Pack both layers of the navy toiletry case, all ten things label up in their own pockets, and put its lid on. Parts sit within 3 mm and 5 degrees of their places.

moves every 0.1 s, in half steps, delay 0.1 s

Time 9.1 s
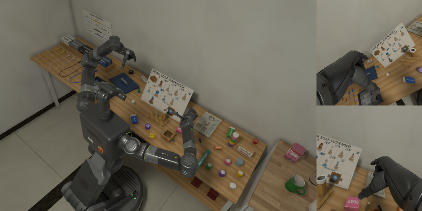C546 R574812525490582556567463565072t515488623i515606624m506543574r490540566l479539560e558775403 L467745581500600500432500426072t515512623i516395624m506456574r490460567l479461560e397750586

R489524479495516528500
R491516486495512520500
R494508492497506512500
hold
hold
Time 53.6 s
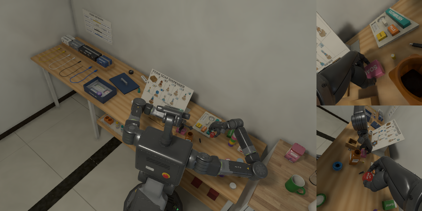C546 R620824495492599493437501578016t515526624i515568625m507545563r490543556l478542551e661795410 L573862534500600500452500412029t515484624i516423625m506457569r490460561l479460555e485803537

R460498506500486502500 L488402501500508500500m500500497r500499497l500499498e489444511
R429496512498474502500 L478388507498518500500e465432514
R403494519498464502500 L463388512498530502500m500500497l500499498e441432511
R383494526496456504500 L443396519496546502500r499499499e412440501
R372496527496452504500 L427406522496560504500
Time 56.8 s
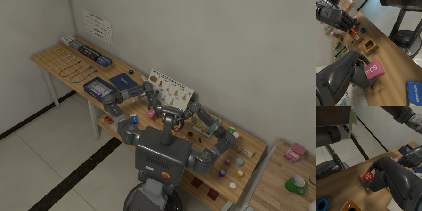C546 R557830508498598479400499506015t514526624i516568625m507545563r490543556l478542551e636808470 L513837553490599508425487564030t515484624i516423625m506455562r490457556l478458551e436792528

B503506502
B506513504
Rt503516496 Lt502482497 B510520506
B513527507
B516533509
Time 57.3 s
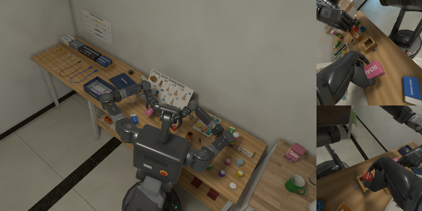C546 R552829513498598479400499505016t514526624i516568625m507545563r490543556l478542551e632808475 L508837557490599508424487563030t515484624i516423625m506455562r490457556l478458551e432792532

B519539511
B521544513
B524549514
B526554515
B528558516
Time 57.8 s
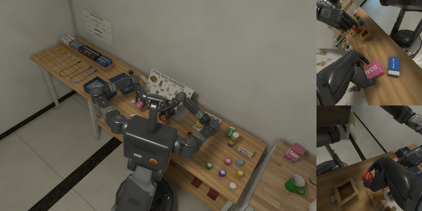C546 R532830533499598479400499501016t515526624i516568625m507545563r490543556l478542551e614808497 L485837575489599508421487560030t516484624i516423625m506455562r490457556l478458551e413792545

B529562517
B530564518
B531567519
B531566519
B532567519
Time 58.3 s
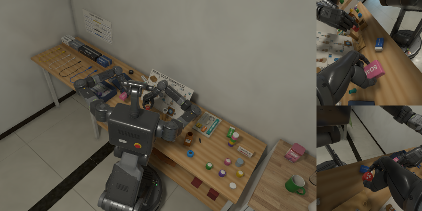C546 R496830563501598479400499493016t515526624i516568625m507545563r490543556l478542551e579808535 L447837602489599507417487554030t516484624i516423625m506455562r490457556l478458551e374792568

B532568519
B531566518
B530564518
B530562518
B528559517
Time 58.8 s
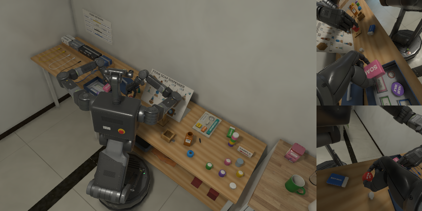C546 R465830587502598479401499487016t515526624i516568625m507545563r490543556l478542551e553808561 L413837623489599506414487549030t516484624i516423625m506455562r490457556l478458551e346792583

B526554515
B524550514
Rt503516496i501484495 B522545513
B519540512
B516534510
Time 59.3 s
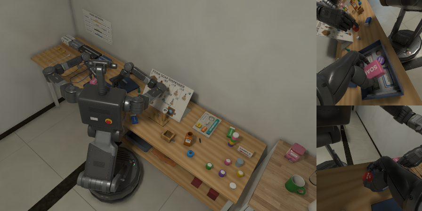C546 R437830605503598479402499482016t516525624i515567625m507545563r490543556l478542551e525808585 L383837639488599505411487544030t516484624i516423625m506455562r490457556l478458551e317792596

B513527507
B510521505
B507514504
B504508503
hold
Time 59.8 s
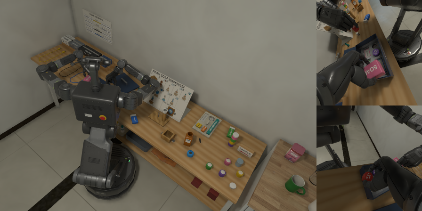C546 R425829612503598480402499480016t517525624i515567625m507545563r490543556l478542551e511808596 L371836644488599506410487542030t516484624i516423625m506455562r490457556l478458551e303792601

hold
Rt500517496
hold
hold
R496502504
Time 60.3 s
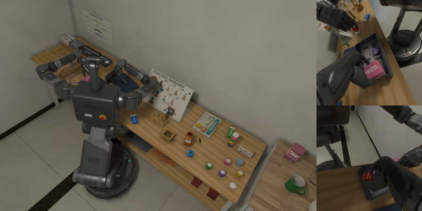C546 R425829613503598480402499480016t516525624i515567625m507545563r490543556l478542551e510808597 L370836644488599505410487542030t516484624i516423625m506455562r490457556l478458551e302792602

R486508505
R470516508
R447528511
R433540515
R431544516500500498500
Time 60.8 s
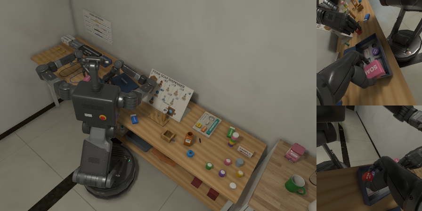C546 R415835614504598479402499480016t516525624i515567625m507545563r490543556l478542551e502811600 L370836645488599505410487542030t516484624i516423625m506455562r490457556l478458551e302792602

R439542515
R457534510
R476526507
R490514505
Rt500517495
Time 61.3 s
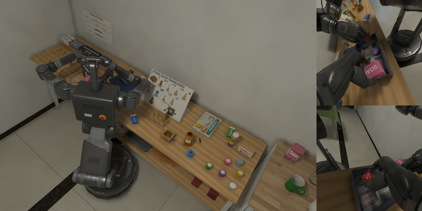C546 R406842616504598479402500480016t516525624i515567625m507545563r490543556l478542551e494814602 L370836644488599505410487542030t516484624i516423625m506455562r490457556l478458551e303792602

hold
hold
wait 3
R496502504
R496502506
hold
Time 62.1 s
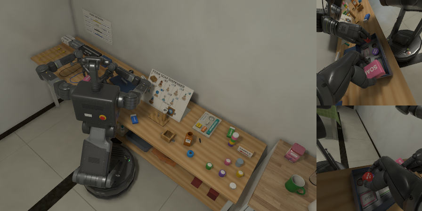C546 R406843617504598480402500480016t515525624i515567625m507545563r490543556l478542551e493814602 L370836644488599505410487542030t516484624i516423625m506455562r490457556l478458551e303792602

hold
hold
R500516498504500502500
R502534494506500506500
R502550494
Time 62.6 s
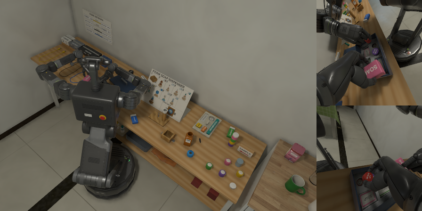C546 R406846616502598482402499480016t515525624i515567625m507545563r490543556l478542551e495816601 L370836644488599505410487542030t516484624i516423625m506455562r490457556l478458551e303792602

R502556498502500502500
R498558502
R498552502e505518488
R498542502
R500530504
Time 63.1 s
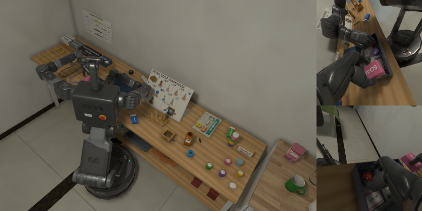C546 R406859616501598483402498480016t515525624i515567625m507545563r490543556l478542551e495822597 L370836644488599505410487542030t516484624i516423625m506455562r490457556l478458551e303792602

R500524502
R498520502t500512497i502488497
R498516502t500504499i501496499
Rt499500500i500501500
R498502504t500499500i500501500
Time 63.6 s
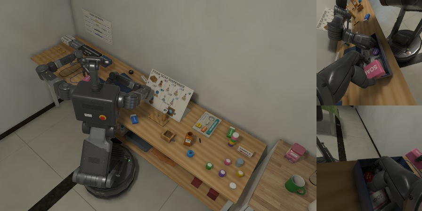C546 R406864616501598483402498480017t515524624i515569625m507545563r490543556l478542551e495824596 L370836644488599505410487542030t516484624i516423625m506455562r490457556l478458551e303792602

R500498504t500498500i500502500
R500496502t500498500i500502500
R498494502t500497500i500503500
R498496502t500497500m500500502r500499501l500499501
Rm500499506r500499502l500500503
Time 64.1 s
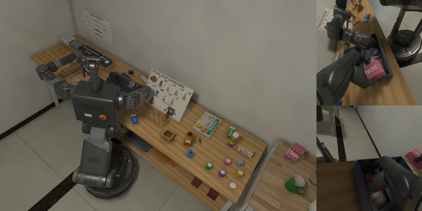C546 R406863616501599483402498480022t515521624i515572625m507545563r490543556l478542551e495824597 L370836644488599505410487542030t516484624i516423625m506455562r490457556l478458551e303792602

Ri500501500m500498507r500498506l500499504
Rm500499507r500499504l501497504
R500496502m500500505r500498504l501498505
R500480502r500498503
R498458502r500499503
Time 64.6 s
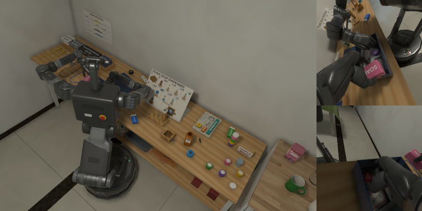C546 R406862616501598483402498480023t515520624i515573625m507543573r490540562l479539557e495824597 L370836644488599505410487542030t516484624i516423625m506455562r490457556l478458551e303792602

R498432502l500500502
R500414504500502500500r500501501 L500500502500502500500
R509418512500510500500m500500501r500501501 L512500499500518500500
R523434523500522500500r500501501 L528498493502536502500
R550458543502544500500e563472487 L545498488502554504500
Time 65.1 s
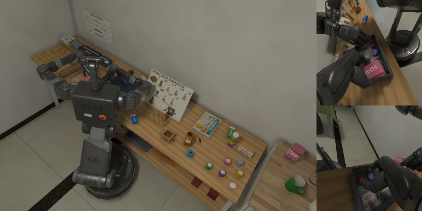C546 R408842618500599483401498487023t515520624i515574625m507543574r490540565l478539560e498815600 L373836644489599507416486553030t516484624i516423625m506455562r490457556l478458551e305792604

R571474560504564498500t500497500i500503500r500500501 L555498487504566504500
R583488568504574498500i500504500 L559498485504572504500
R581496568504576498500t500497500 L557496483504574502500e568494546
R581504568504578498500 L555498483504574502500e570492542
R581508568504578496500 L555498483504574502500e574492540
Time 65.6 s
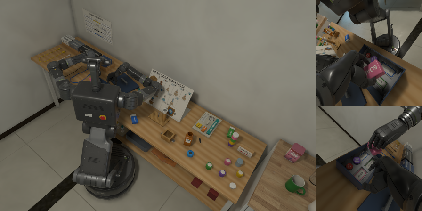C546 R429839635492599490413498549029t515517624i515577625m507543574r490540566l478539560e518811591 L388835640493598517465481592030t516484624i516423625m506455562r490457556l478458551e322792616

R581512568502576496500 L557500485504574500500e572482536
R581514568502576496500 L557502485504574500500e570468532
R582516570502578496500 L557502485504574500500e573458528
R580516570502578494500 L557506485506574498500e569454522
R580518570500578494500 L555510487504572496500e567460517
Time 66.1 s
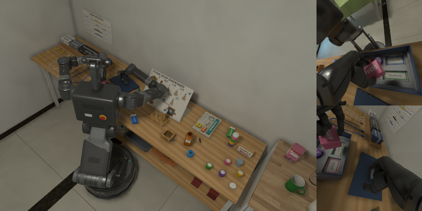C546 R450842652491600498464499593029t515516624i515578625m507543574r490540566l478539560e525810585 L404836635507597522529477593030t516484624i516423625m506455562r490457556l478458551e339784624

R578520570500576494500 L549516488504566496500e563468513
R578522570498576494500 L532522492502546498500e548478508
R578520570498576494500 L516522497502526498500e526486503
R578522570498578494500 L504516500e516500503
R578524570498578494500 Le510502503
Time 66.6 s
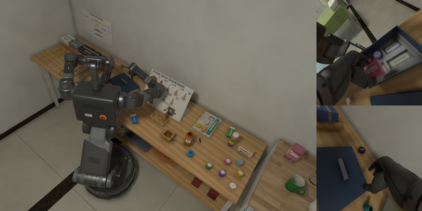C546 R470847668494600502524500597029t515516624i515578625m507543574r490540566l478539560e522811588 L412840633516597520559474576030t516484624i516423625m506455562r490457556l478458551e348779625

R578528570496576494500 L498502502498500500500
R578532570496576494500
R573536566496572496500
R561540557496562496500
R538540536496540498500
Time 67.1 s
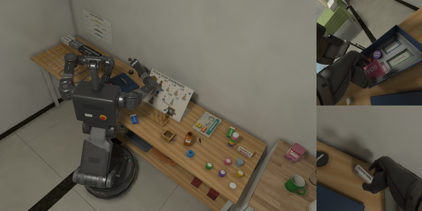C546 R492855687499600501582500557029t515516624i515578625m507543574r490540566l478539560e504810600 L412841633516597520560475576030t516484624i516423625m506455562r490457556l478458551e349780626

R515534517498520498500
R504522506
hold
hold
hold
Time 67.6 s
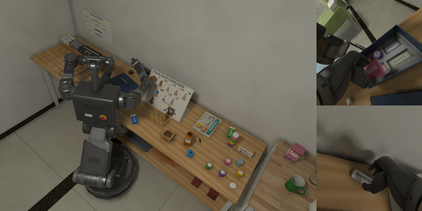C546 R494860689500600500587500550029t515516624i515578625m507543574r490540566l478539560e499811602 L412841633516597520560475576030t516484624i516423625m506455562r490457556l478458551e349780626

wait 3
L496502504
L496502506
L496502506
hold
hold
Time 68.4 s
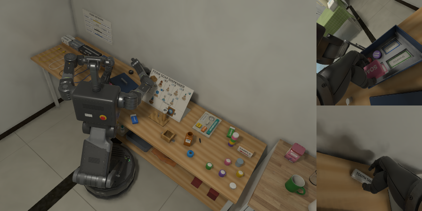C546 R494860689500600500587500550029t515516624i515578625m507543574r490540566l478539560e499811602 L412841634516597520560475576030t516484624i516423625m506455562r490457556l478458551e348780626

R496512500t500502500i500499500
R494524498500502500500t500506500i500495500
R496532500
R498528502t500504500i500495500e496504498
R498516502t500504500i500496500
Ri500496500
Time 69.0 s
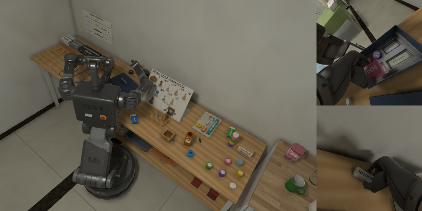C546 R494866688500600500587500549020t515522624i515572625m507543574r490540566l478539560e498812601 L412841634516597520560475576030t516484624i516423625m506455562r490457556l478458551e348779625

Rt500504500i500496500
Rt500504500i500496500
Rt500504500i500496500
Rt500502499
Rt500509498i501491498m500500498r500501498l501500498
Rt501515496i502485496m500500497r500500497l501500497
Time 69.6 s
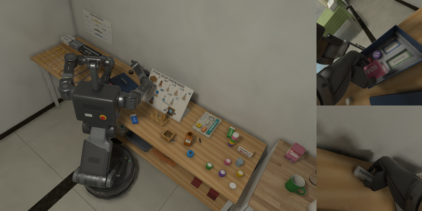C546 R494866688500600500587500549015t515526624i515568626m507543574r490540566l478539560e498813601 L412841634516597520560475576030t516484624i516423625m506455562r490457556l478458551e348780625

Rt501516496i502484495m500500497r500500497 L498502500
Rt502517495i503483495m500500497r500500497l501500497 L498516496
Rm500500497r500500497 L500532494502498498500
Rm500500497r500500497l500500498 L500548494
Rm500500497r500500497l500500498 L498556498
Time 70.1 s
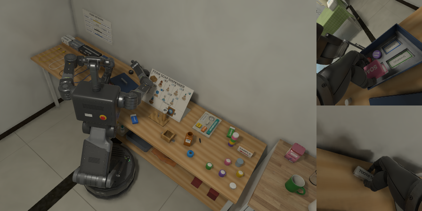C546 R494866688500600500587500549013t515527624i516567625m507543569r491540561l479539555e498813601 L412845633516596521559474576030t516484624i516423625m506455562r490457556l478458551e348783626

L498558502
Rm500500497r500501497l500501498 L498550504
L498540502
L498530500
Rm500501498r499501499l500501499 L498524502
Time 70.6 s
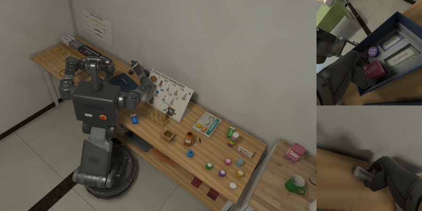C546 R494866688500600500587500549013t515527624i516567625m507543565r491541557l479540553e498813601 L412858632516596521559474577030t516484624i516423625m506455562r490457556l478458551e349789626

L500520502t500486498i501513498e512504501
L500514502t500495500i500504500
Rm500501499r500501499l500501499 Lt500501500i500499500
Lt500501500i500499500
L498500502t500501500i500498500
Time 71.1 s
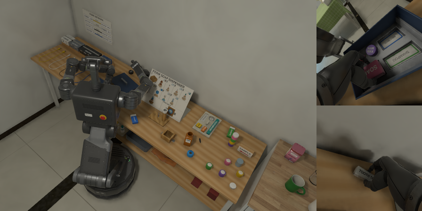C546 R494866688500600500587500549013t515527624i516567625m507545563r490542556l478542551e497812601 L412862632516596521559474576033t515487624i515422625m506455562r490457556l478458551e350791625

L498496502t500502500i500498500
L498494502t500503500i500496500
L498494502t500502500i500497500m500500501
Lm500501505r500501502l500501501
Lm500501506r500502506l501502505
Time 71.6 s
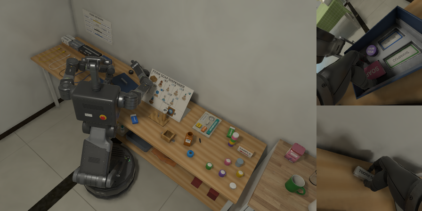C546 R494866688500600500587500549014t515527624i516567625m507545563r490542556l478542551e497812601 L412861632516596521559474576038t515489624i515418625m506455563r490457556l478458551e349790625

Lm500500506r500502504l500502504
R498498502 Lm500500506r500502506l501502506
R498482502 Lm500501505r500501505
R498460502 Ll501500504
R496432496500498500500 Lm500500502
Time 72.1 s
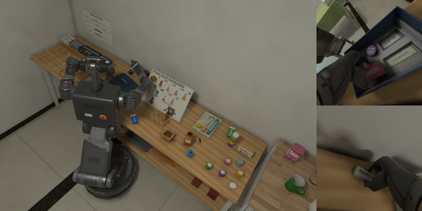C546 R494864688500600500587500549014t515527624i516567625m507545563r490542556l478542551e498811601 L412861632516596521559474576037t515490624i515418625m506456573r490460564l479461558e349790625

R493410486498494500500 Lr500500501l500500501
R486400467498488500500
R475402449500484500500t503517496r500501500
R466416426500478500500e568484469
R459428408498472500500 L498498502
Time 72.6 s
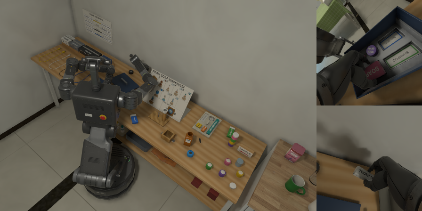C546 R490840680500600501582500557014t516527624i516567625m507545563r490543556l478542551e511805598 L412861632516596521559474576038t515490624i515418625m506456574r490460566l479461560e349790625

R453448393496466500500 L498480502
R450460385498462500500e560500457 L498460502
R456466378498460500500e573472450 L498436502
R472468374498458500500e583442440 L500422500
R497466372496454500500e594434419 L500426496498504502500
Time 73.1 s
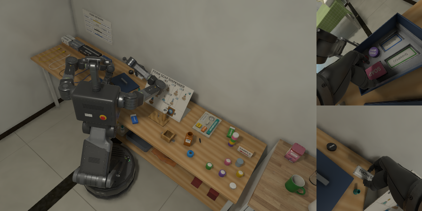C546 R479827651501600502560498580014t517527624i516567625m507545563r490543556l478542551e528800586 L412851632516596521559473576038t515490624i515418625m506456574r490460566l479461560e348784626

R521468373496452502500e594454395 L501450486496512504500
R548468382496454502500e595468363 L506470462491528510500
R572468392496454502500e591468330 L511484442487540513500t500502500i500497500e548476502
R589470406496456500500e576460302 L511494442487538513500t500503500i500496500e550478505
R598472417498458500500 L506500458491528510500e540480502
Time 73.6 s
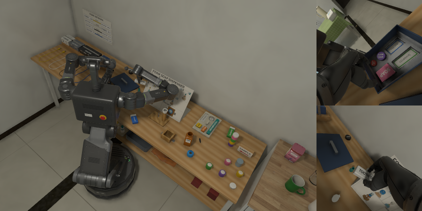C546 R488820622501600501527499596014t517527624i516567625m507545563r490543556l478542551e547791560 L414841624514598513573481566038t515490624i515417625m506456574r490460566l479461560e353779626

R600476425498462502500 L501502482496514504500e528482499
R598484431498464502500 L498502496498504502500e516490499
R583496442500470500500 Le508500500
R566512455500478500500
R539524476500486500500
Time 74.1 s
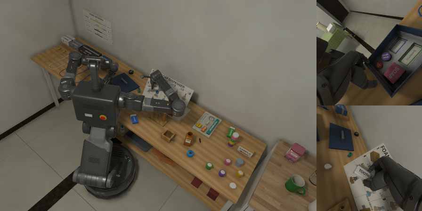C546 R515816601501600500492500600014t517527624i516567625m507545563r490543556l478542551e550779507 L414841618510599507581487557042t515492624i515414625m506456574r490460566l479461560e357776626

R516526493
R502520500
hold
R498500502t500517495
hold
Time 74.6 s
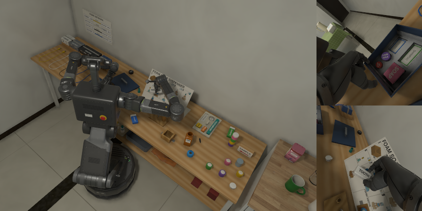C546 R519820599500600500488500599014t517527624i516567625m507545563r490543556l478542551e549777503 L415841618510599507581487557042t515492624i515414625m506456574r490460566l479461560e357776626

hold
B497495500
B492486500
B486475500
B481466499
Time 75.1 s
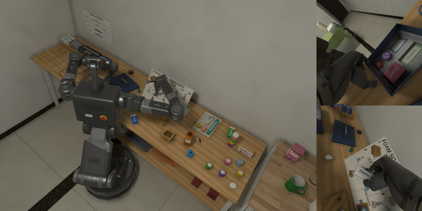C546 R521820597501600500488500599014t516527624i516567625m507545563r490543556l478542551e553777498 L417841617511599507581487557042t515492624i515414625m506456574r490460566l479461560e362776623

B476457499
B472450499
B470445499
B468442499
B468442499
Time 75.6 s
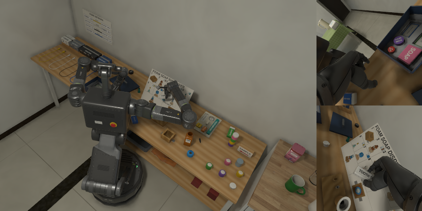C546 R545820579500600500488500599014t516527624i516567625m507545563r490543556l478542551e577777479 L441841599510599507582487556042t515492624i515414625m506456574r490460566l479461560e387776605

B468444499
B470446499
B473452499
B476458499
L496500504 B481466499
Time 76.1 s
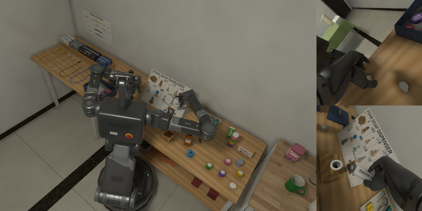C546 R571820559500600500489500599014t516527624i516567625m507545563r490543556l478542551e601777460 L467841579510599507582487556042t515492624i515414625m506456574r490460566l479461560e411776586

B487475499
B492485500
hold
hold
hold
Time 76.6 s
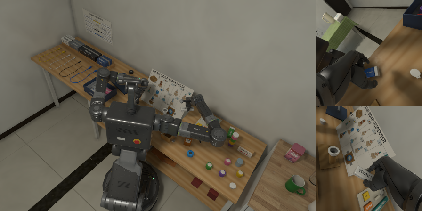C546 R579820552500600500489500599014t516527624i516567625m507545563r490543556l478542551e608777456 L475841573510599507582487556042t515492624i515414625m506456574r490460566l479461560e417776581

hold
hold
hold
hold
hold
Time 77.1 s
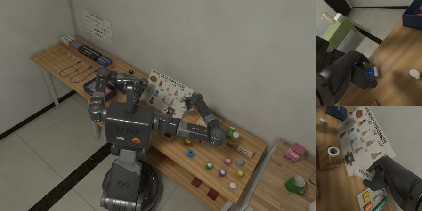C546 R579820553500600500489500599014t516527624i516567625m507545563r490543556l478542551e607777455 L475841573510599507582487556042t515492624i515414625m506456574r490460566l479461560e418776581

Rt502517495
hold
R500498500
R514506505500494500500 L500508492498506502500
R531518514500484500500 L501520482498512504500
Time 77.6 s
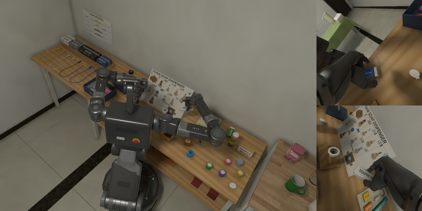C546 R579820553501600500488500599014t516527624i516567625m507545563r490543556l478542551e608777455 L475841573510599507582487556042t515492624i515414625m506456574r490460566l479461560e418776581

R559536525500470500500 L504538466496522508500
R586552536500458500500 L506554456493530510500
R608564546500450500500 L506560452493532512500
R614568548500444500500 L506556456495528512500e552530497
R610570546500444500500 L504544468498520508500
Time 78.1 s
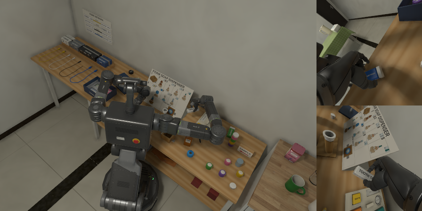C546 R596831560500600500462500592014t516527624i516567625m507545563r490543556l478542551e610779462 L476852565504600502592495539042t515492624i515414625m506456574r490460566l479461560e426783582

R604568543502448500500 L501532482498512504500
R594566539502454498500 L496518494
R584564534502460496500 L496506498500502500500
R561556525500470498500
R533544512500482498500
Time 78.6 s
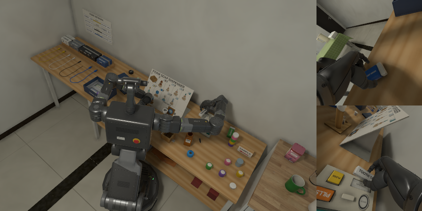C546 R624851572499600500424499565014t516527624i516567625m507545563r490543556l478542551e612792493 L476859560500600500596500529042t515492624i515414625m506456574r490460566l479461560e432787581

R514526503 L498498498
R504508498
hold
hold
hold
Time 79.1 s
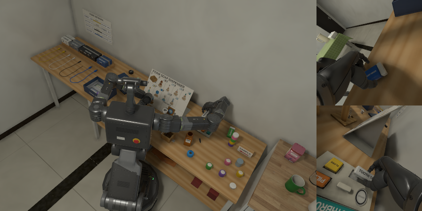C546 R627856573499600500421500561014t516527624i516567625m507545563r490543556l478542551e611794496 L476859560500600500596500529042t515492624i515414625m506456574r490460566l479461560e432787581

hold
hold
R498494496 L498498498
R498492494 L498496496
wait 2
L498498498
